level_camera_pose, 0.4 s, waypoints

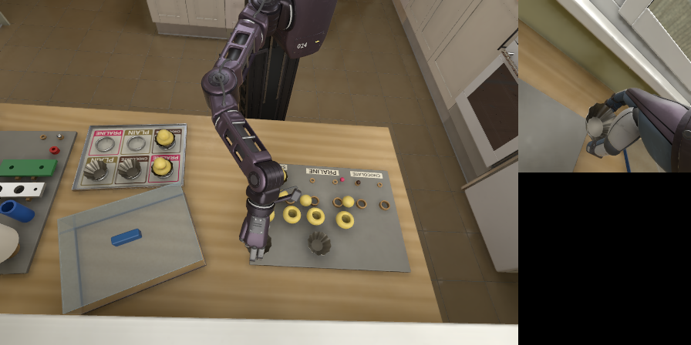R 47 671 165, 1 100 0, -17 0 -99, 54, tips 13 6 104, 20 74 105, 5 72 105, -8 34 52, -17 33 47. Base. Camera 770, 6 87 48, 100 -7 0
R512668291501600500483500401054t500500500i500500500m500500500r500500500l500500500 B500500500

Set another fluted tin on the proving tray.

R492660304500600500464500407039t500507500i499496500m500496499r500500498l500500498
